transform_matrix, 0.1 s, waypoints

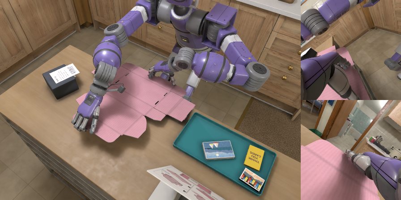R 790 -11 42, 19 0 -98, 98 1 19, 0, tips 64 96 80, 23 80 105, 5 84 111, -13 78 106. L 385 73 7, 0 0 -100, 0 100 0, 96, tips 15 12 123, 21 -106 124, 4 -105 126, -12 -107 122. Base. Camera 1086 476 864, -51 -35 -79, -56 83 0
right matrix: -0.006 0.981 0.192 0.790 1.000 0.006 -0.001 -0.011 -0.002 0.192 -0.981 0.042; gripper: 0.000; thumb: 0.064 0.096 0.080; index: 0.023 0.080 0.105; middle: 0.005 0.084 0.111; ring: -0.013 0.078 0.106
left matrix: -1.000 0.002 -0.001 0.385 0.002 1.000 -0.002 0.073 0.001 -0.002 -1.000 0.007; gripper: 0.096; thumb: 0.015 0.012 0.123; index: 0.021 -0.106 0.124; middle: 0.004 -0.105 0.126; ring: -0.012 -0.107 0.122
base: 0.000 0.000 0.000

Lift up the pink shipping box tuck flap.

right matrix: -0.005 0.981 0.192 0.791 1.000 0.006 -0.002 -0.011 -0.004 0.192 -0.981 0.041; thumb: 0.064 0.097 0.079
left matrix: -1.000 0.000 0.006 0.399 0.000 1.000 0.002 0.072 -0.006 0.002 -1.000 0.036; middle: 0.004 -0.106 0.126; ring: -0.013 -0.107 0.122
